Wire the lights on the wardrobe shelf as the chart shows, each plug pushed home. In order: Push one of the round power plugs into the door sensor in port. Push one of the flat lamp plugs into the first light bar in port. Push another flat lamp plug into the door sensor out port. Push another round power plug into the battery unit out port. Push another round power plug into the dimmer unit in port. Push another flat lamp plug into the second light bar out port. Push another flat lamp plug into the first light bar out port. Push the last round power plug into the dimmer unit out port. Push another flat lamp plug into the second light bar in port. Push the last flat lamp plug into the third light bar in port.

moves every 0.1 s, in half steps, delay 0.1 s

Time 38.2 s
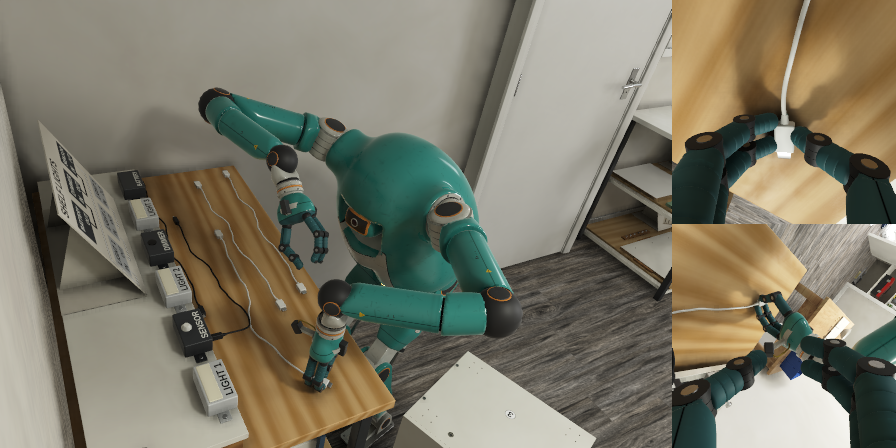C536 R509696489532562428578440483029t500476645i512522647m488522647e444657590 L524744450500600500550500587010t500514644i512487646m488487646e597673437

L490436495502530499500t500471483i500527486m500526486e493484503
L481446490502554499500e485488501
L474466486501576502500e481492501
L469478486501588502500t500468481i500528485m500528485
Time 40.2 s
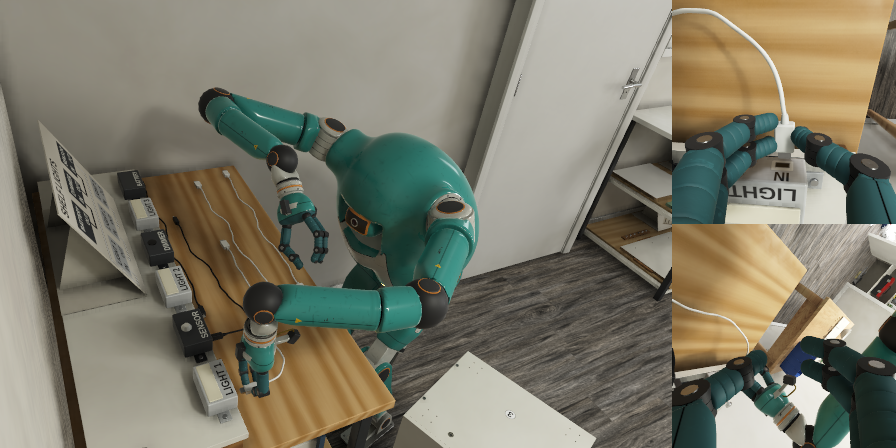C536 R509696489532562428578440483029t500476645i512522647m488522647e444658590 L489732432498600506542507409011t500515644i512487646m488487646e564677442

hold
hold
L498504501502500499500
L494506500503502497500
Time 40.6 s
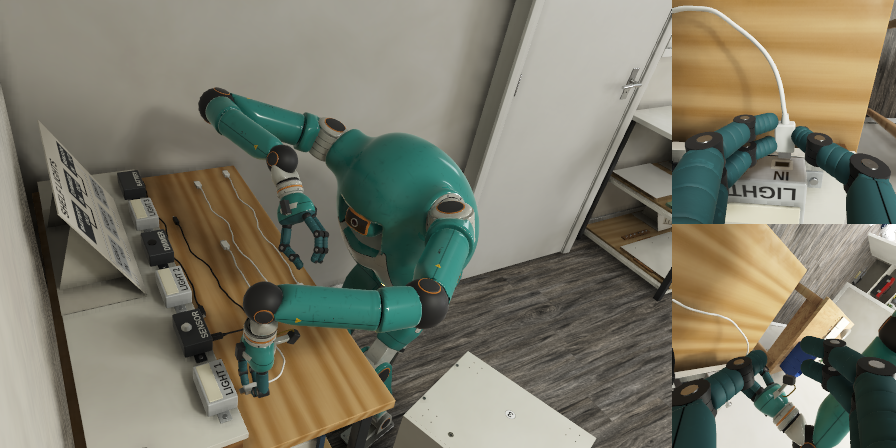C536 R509696489532562428578440483029t500476645i512522647m488522647e444658590 L489732432497600506542506409011t500515644i512487646m488487646e564677442

L490504497
L488500496
L490498495
L490500495
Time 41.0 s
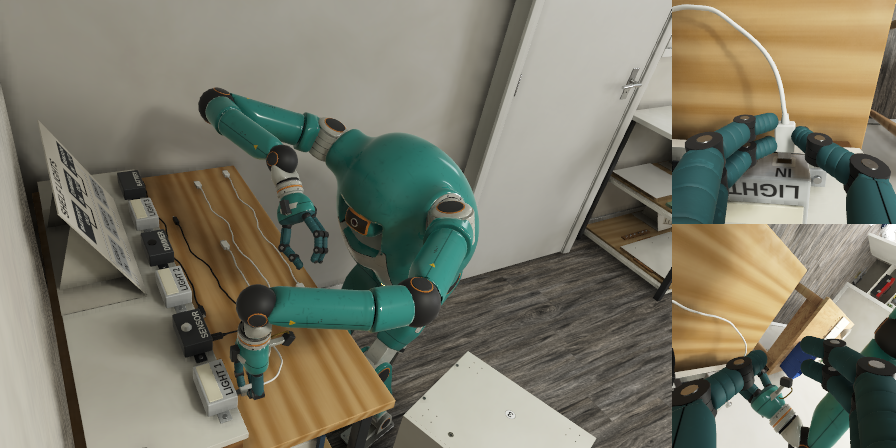C536 R509696489532562428578440483029t500476645i512522647m488522647e444658590 L486732431499600507541507409011t500515644i512487646m488487646e561677443

L490500495
L492500495
Lt500467480i500530483m500529484
Lt500463476i500533480m500533481
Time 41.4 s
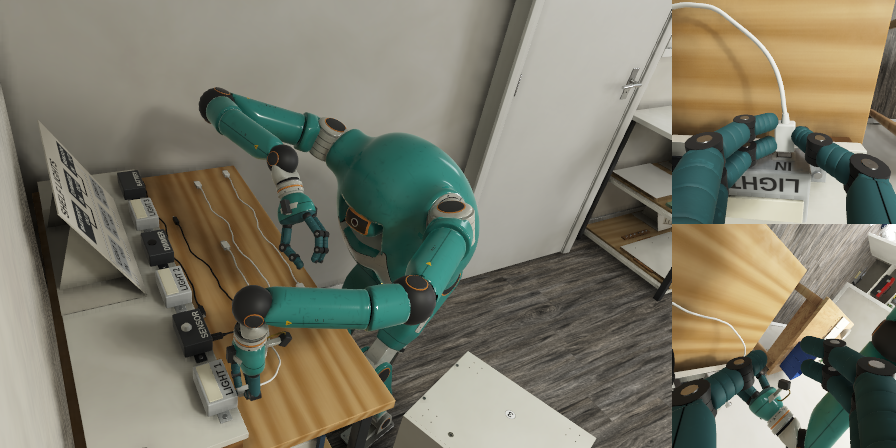C536 R509695489532562428578440483029t500476645i512522647m488522647e444658590 L485732430499600507541507409011t500515644i512487646m488487646e558677444

L495500498t500460472i500536477m500535478
hold
L492500497
L490500495499500503500
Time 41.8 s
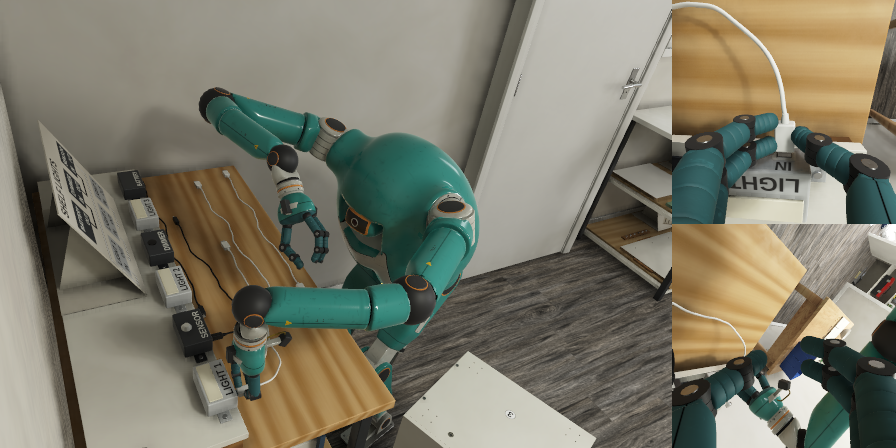C536 R509695489532562428578440483029t500476645i512522647m488522647e444658590 L485732430499600507541507409011t500515644i512487646m488487646e558677444

L486500492498502505500
L484502491497502508500
L481502490497502508500
L481500490497502508500t500460470i500535479m500535479
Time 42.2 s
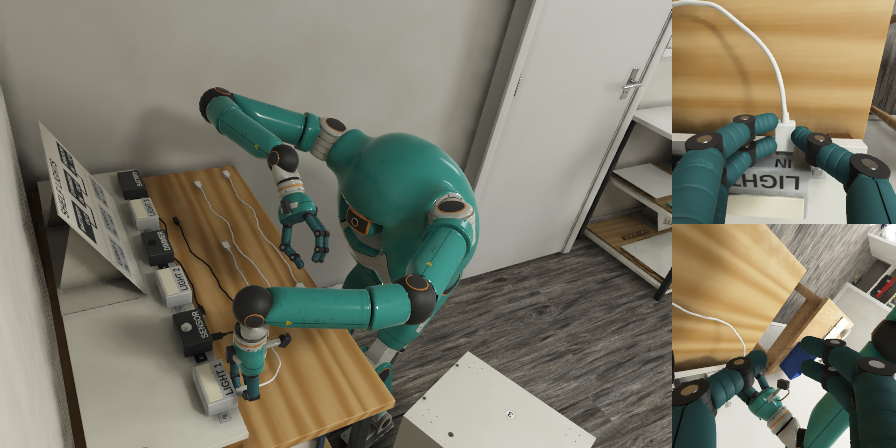C536 R510695490532562428578440483029t500476645i512522647m488522647e444658590 L485732430497600506540507409011t500515644i512487646m488487646e558678444

L484502491498502505500
hold
hold
L492500497500498500500
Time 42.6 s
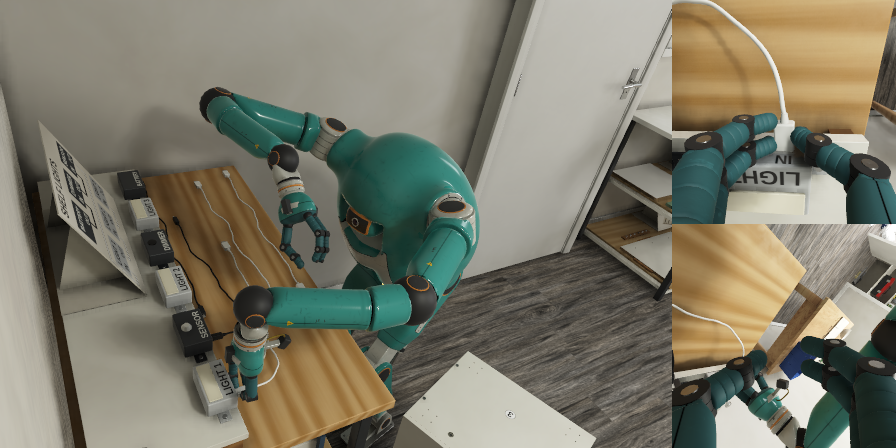C536 R510695490532562428578440483029t500476645i512522647m488522647e444658590 L484732430496600506539507408011t500514643i512486646m488487646e558678444

L500500500501496497500
L501500502502496495500
L501498502
L501498502499498498500
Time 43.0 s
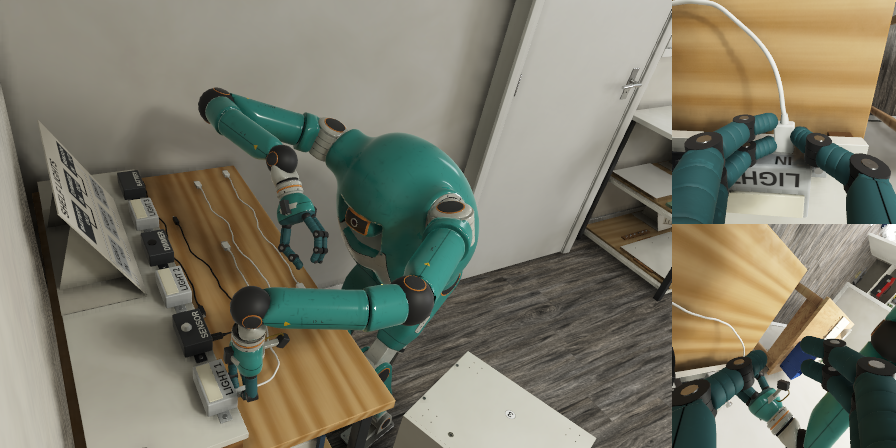C536 R509696489532562428578440483029t500476645i512522647m488522647e444658590 L484732430499600507541507409010t500514643i512487646m488487646e558678445

Lt500462473i500534480m500534480
hold
L503500501t500460471i500535479m500535479
hold
R499500503 L503500501502500499500t500468480i500528485m500528485
R487506518502502499500 Lt500488495i500510496m500510496
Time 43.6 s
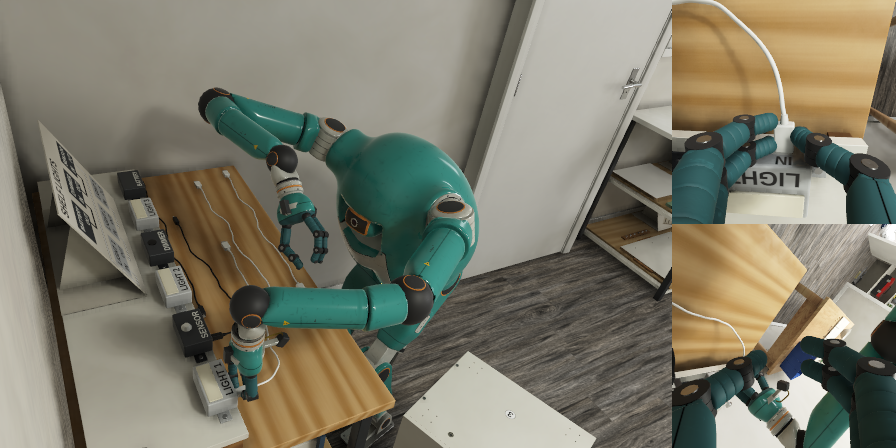C536 R509696489532562428578440483029t500476645i512522647m488522647e444658590 L484732430499600507541507409010t500514643i512487646m488487646e557677445

R475510535505504496500 Lt500501500i500499500m500499500
R461516555513512489500 Lt500502500i500498500m500498500
R451520568523522483500 Lt500503500i500497500m500497500
R447522574538536475500e499488571 Lt500503500i500497500m500497500
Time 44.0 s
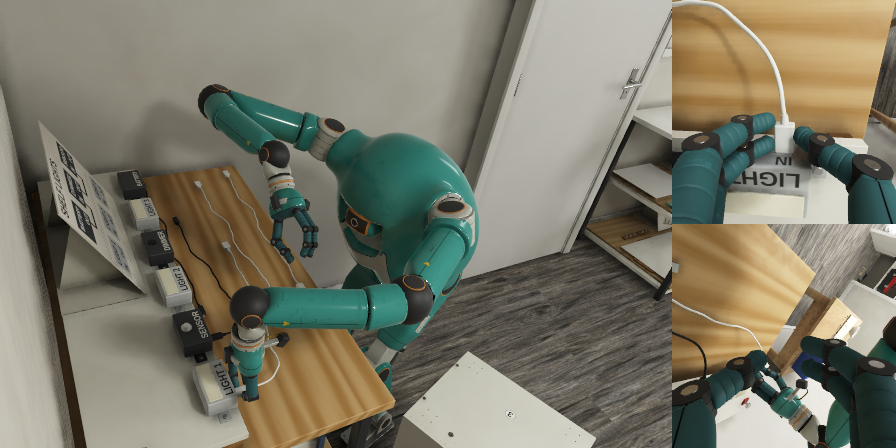C536 R502698499531565431573437473029t500476645i512522647m488522647e442659599 L484732430499600507541507409016t500517644i512484647m488485647e557677445

R447522574547548467500e505482560 Lt500507501i500494500m500493500
R450522570549556466500e506484551
R450522566549558471500e507482542 L500496500t500503501i500496500
R450520566548562475500e508484533 L503486501t500501501
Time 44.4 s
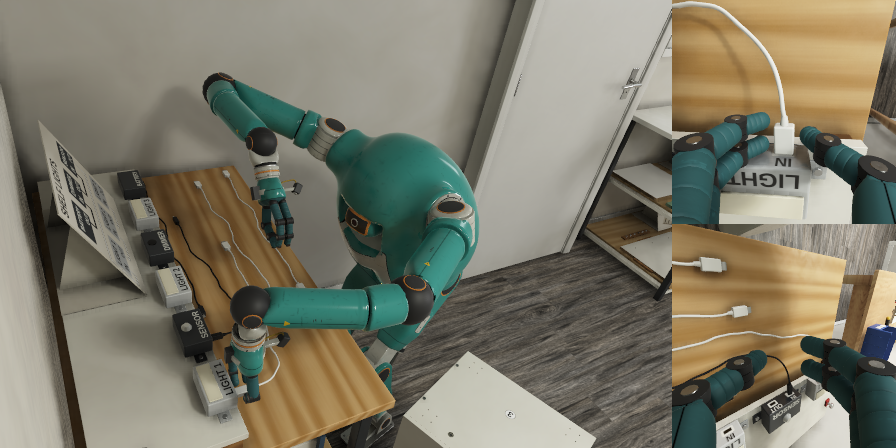C536 R491704515524580445539440430029t500476645i512522647m488522647e443656613 L484732430499600507541507409027t500523645i512479647m488479647e557678445

R450520566547564478500e508488531 L508472503499498503500
R452522565544566481500e509486529 L516456513498496507500e536474488
R452520565541568484500 L523450521499490515500e562472479
R452520565541572489500 L525458527499482530500
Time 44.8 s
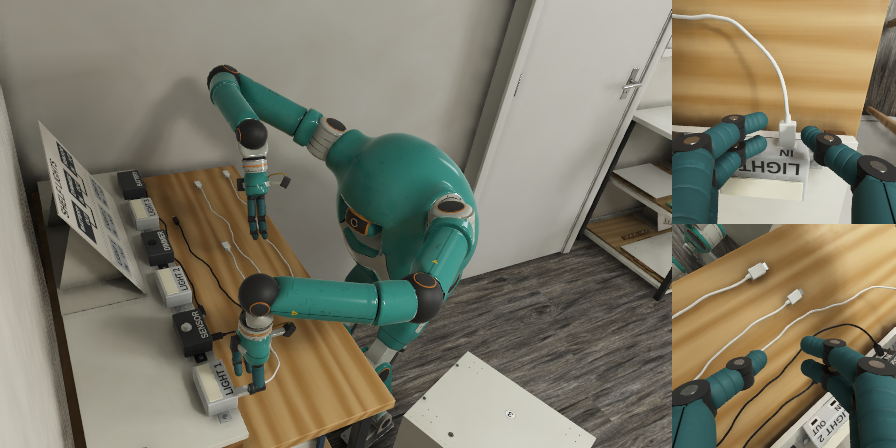C536 R479708530516592464489466407029t500476645i512522647m488522647e445653621 L486725432495600506543508410029t500524645i512478647m488477647e561674443

R450522566540572493500 L527472532499474543500
R450520566537574497500 L526476535502470551500
R449524568535574502500 L525480538505470554500
R444538572529566504500 L526482540508472555500
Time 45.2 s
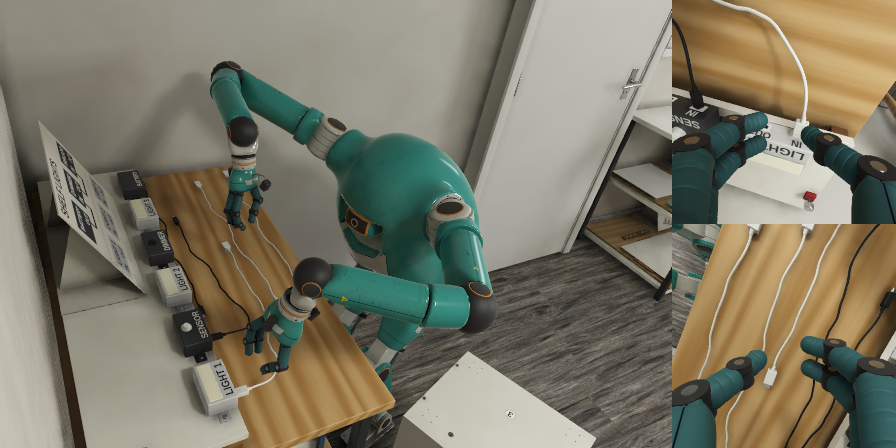C536 R468713546506599486438493422029t500476645i512522647m488522647e446652626 L491718439462592501556524420029t500524645i512478647m488477647e585672438

R444550572524554506500 L524482540510474554500
R459564556515534505500e502516529 L520482537510478550500
R476570533506514504500e500516517 L520484535512482543500
R489562515503504501500e496516506 L520484535510488533500
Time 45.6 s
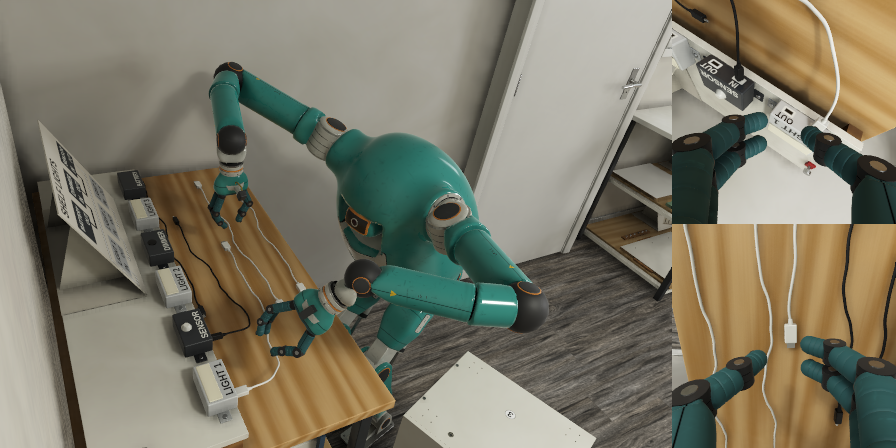C536 R458725560500600499415500447029t500476645i512522647m488522647e447655633 L496714447430571495556550434029t500524645i512478647m488477647e609671439

R495548504 L517486534508494521500
R500526500 L510490522504498509500
hold
hold
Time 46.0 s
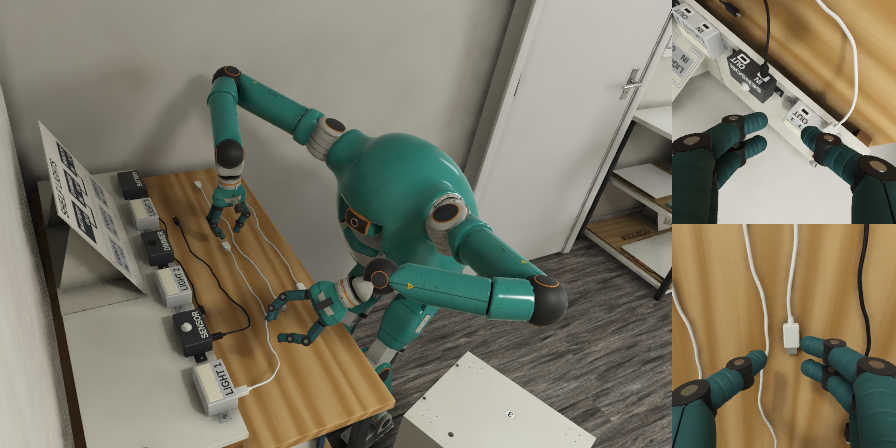C536 R457734561500600500415500447029t500476645i512522647m488522647e446658633 L499711453421562495551560439029t500524645i512478647m488477647e618668442

hold
hold
R495516493
R492532486
R492540486
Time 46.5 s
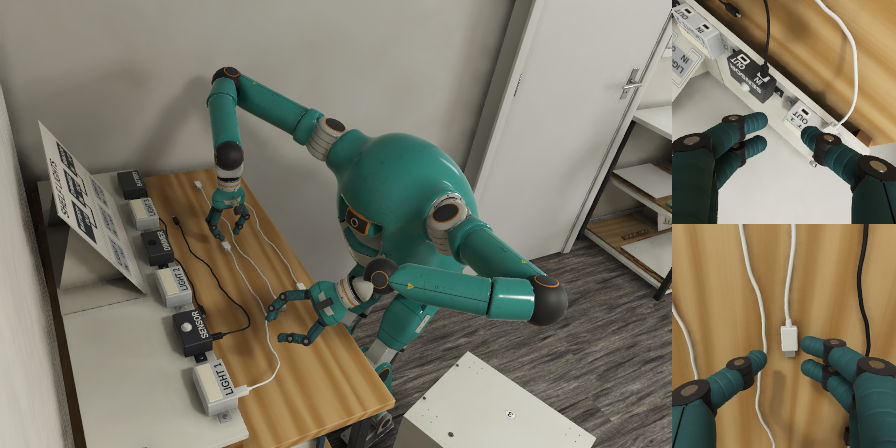C536 R456736560500600500415500447029t500476645i512522647m488522647e445659632 L499711453421562495551560439029t500524645i512478647m488477647e618668442

R493538488498500501500
R496530495
R499520498
R500512500
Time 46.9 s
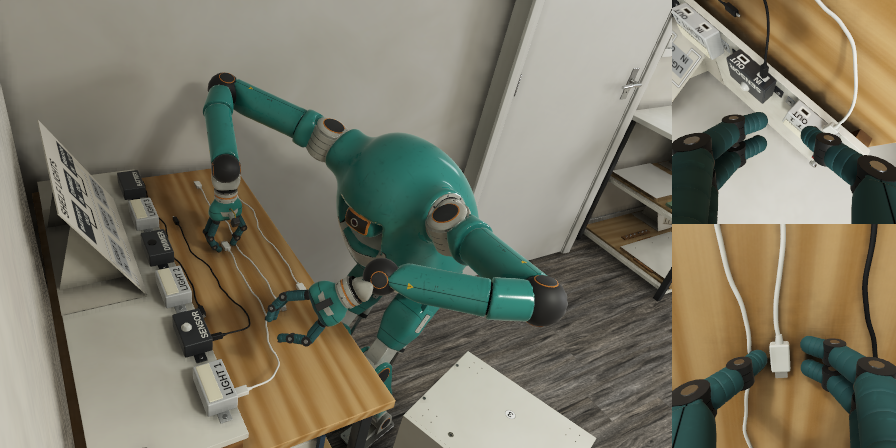C536 R455743558500600500415500447029t500476645i512522647m488522647e443662629 L498711452422562495551560439029t500524645i512478647m488477647e618668442

hold
hold
R505502502t500504500i500495500m500495500
R508500503501502497500
R505502502t500504500i500495500
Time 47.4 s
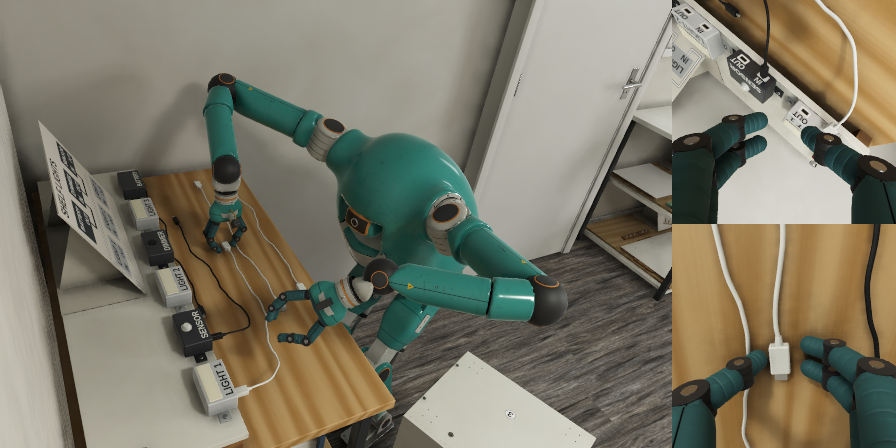C536 R455744558500600499415499447028t500477645i512522647m488522646e443662628 L498711452421562495551560439029t500524645i512478647m488477647e618668442

R501504502t500504500i500495500m500495500
R501504502t500504500i500495500m500496500
R503506501t500504500i500495500m500496500
Rt500504500i500495500m500495500
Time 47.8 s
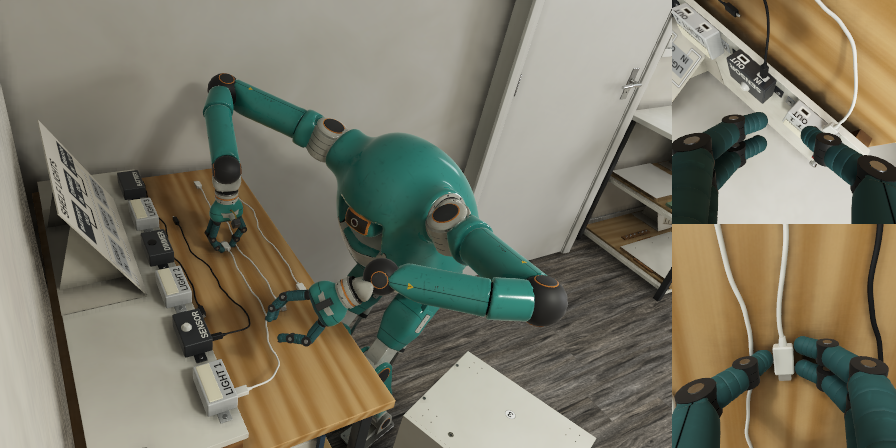C536 R456744558500600500415500448017t500482645i512516647m488517646e443662628 L498711452421562495551560439029t500524645i512478647m488477647e618668442

Rt500500501i500499500m500500501
R501506502t500517492i500486494m500487495
R501504502t500533480i500473486m500474487
R501504502t500543467i500464478m500465479
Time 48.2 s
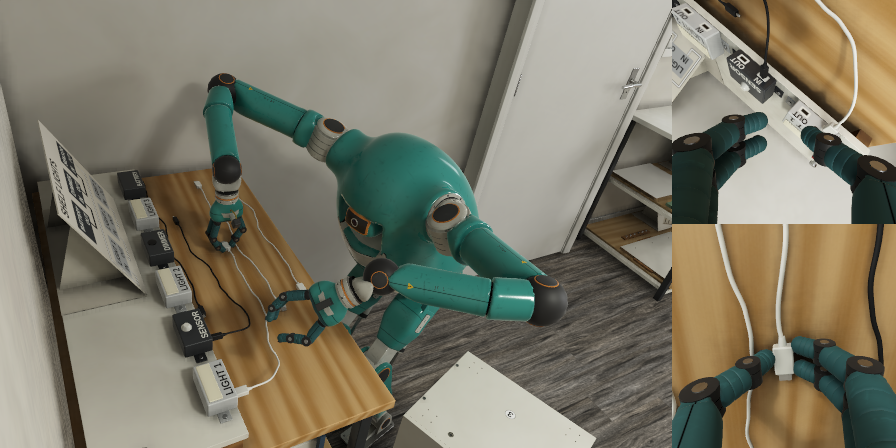C536 R456744558500600500415500448013t500484645i512514646m488515646e443662628 L499711452422562495551560439029t500524645i512478647m488477647e618668442

Rt500541469
Rt500540470m500465479
Rt500539471i500464478
R501500502
R501486502
